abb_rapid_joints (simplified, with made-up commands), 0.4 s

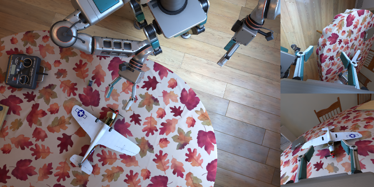R joints -41 103 25 142 64 -138 9, 487 -583 903, 54 -78 -31, -84 -50 -20, 100. L joints 104 16 -71 108 -129 100 91, 530 -74 997, 24 -43 -87, 44 -75 50, 100. Torso joints 185. Camera 605 -521 1990, -9 4 -99, 46 89 0
T_ROB_R: MoveAbsJ [-40.7,103.2,24.9,142.1,63.7,-138.3,8.6], v10, fine, tool0;
T_ROB_R: g_MoveTo 100.0;
T_ROB_L: MoveAbsJ [104.0,15.6,-70.5,107.5,-129.1,100.0,91.2], v10, fine, tool0;
T_ROB_L: g_MoveTo 100.3;
Set_torso [185.5];

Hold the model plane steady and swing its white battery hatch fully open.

T_ROB_R: MoveAbsJ [-40.6,103.2,25.1,142.4,64.8,-139.4,9.3], v10, fine, tool0;
